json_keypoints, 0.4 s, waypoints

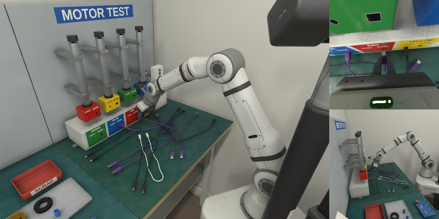R 655 327 59, 44 28 -85, 54 -84 0, 14. Base. Camera -268 484 616, 83 -26 -49, -30 -95 0
{"arm": {"points": [602.7, 293.5, 161.6, 646.0, 341.3, 59.0, 664.3, 313.1, 59.1]}, "base": [0.0, 0.0, 0.000]}

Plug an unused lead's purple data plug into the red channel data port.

{"arm": {"points": [604.2, 295.3, 155.4, 651.1, 337.2, 52.8, 662.0, 320.4, 52.8]}, "base": [1.3, 0.0, 0.000]}
